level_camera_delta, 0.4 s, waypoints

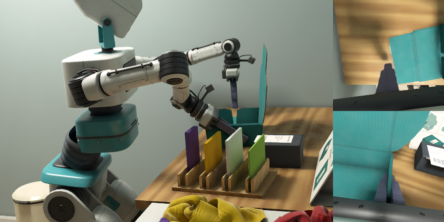R 228 518 1723, 80 59 -11, -14 1 -99, 9. L 255 503 2166, 1 100 0, -19 0 -98, 0. Base. Camera 552, -2 23 97, 100 8 0

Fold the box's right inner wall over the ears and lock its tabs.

R502531500501500498498 L501502500500500500500 B500500500
